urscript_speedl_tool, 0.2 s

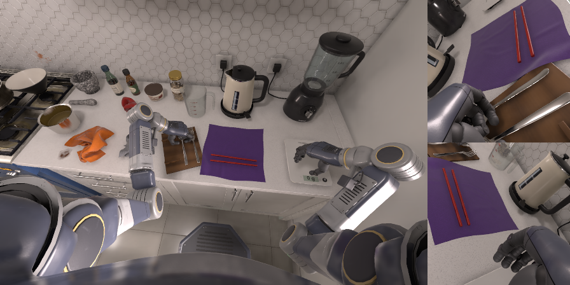R 325 529 241, 0 100 0, -57 0 82, 45, tips 15 17 124, 21 77 125, 4 77 125, -12 78 122, -28 80 109. L -146 633 403, 0 100 0, -97 0 -24, 11, tips 17 -28 106, 18 -64 107, 6 -44 75, -10 -40 66, -21 -39 60. Base. Head 6 57. Camera 1095, 0 84 54, 100 0 0

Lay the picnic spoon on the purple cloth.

speedl(in_tool([0.000, 0.000, 0.000, 0.00, 0.00, 0.00]), a=5) # right
rq_move(137) # right
set_thumb([0.000, 0.000, 0.000]) # right
set_index([0.000, 0.000, 0.000]) # right
set_middle([0.000, 0.000, 0.000]) # right
set_ring([0.000, 0.000, 0.000]) # right
set_little([0.000, 0.000, 0.000]) # right
speedl(in_tool([0.002, -0.002, 0.032, 0.00, 0.00, 0.00]), a=5) # left
rq_move(233) # left
set_thumb([0.000, 0.000, 0.000]) # left
set_index([0.003, 0.009, -0.002]) # left
set_middle([0.000, -0.004, -0.005]) # left
set_ring([0.000, 0.000, 0.000]) # left
set_little([-0.002, 0.000, -0.005]) # left
set_base([0.000, 0.000, 0.00])
set_head([0.00, 0.00])
